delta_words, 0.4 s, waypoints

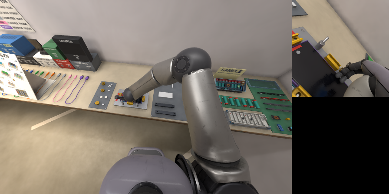R -67 565 353, 0 100 -1, 20 1 98, 43, tips 13 11 104, 20 67 105, 5 67 105, -8 33 55. Base. Head 2 58. Camera 598, 0 85 53, 100 0 0

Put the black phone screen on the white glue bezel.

R right 1 up 3 away 1 tipaway 0 open 1t500500500i501501500m500501500r500500500 B500500500
